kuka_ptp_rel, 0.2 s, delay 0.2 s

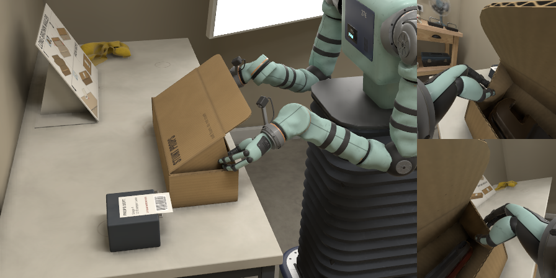R joints 10 8 -25 117 -18 -85 147, 505 -170 108, 84 28 -47, 31 -95 0, 24, tips 13 22 105, 18 59 106, 5 58 106. L joints 4 2 -9 121 -17 -70 127, 503 237 111, 85 -27 -46, -30 -95 0, 0, tips 15 -35 104, 18 -46 106, 1 -42 105. Torso joints 261. Base. Camera 737 1371 818, -15 -86 -49, -98 17 0

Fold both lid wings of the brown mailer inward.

R: PTP_REL {A1 0.21, A2 -0.21, A3 0.29, A4 0.40, A5 0.40, A6 -0.39, A7 -0.54}
R: GRIP(24.1)
L: SET_thumb({thumb_x 0.5, thumb_y 0.0, thumb_z -1.0})
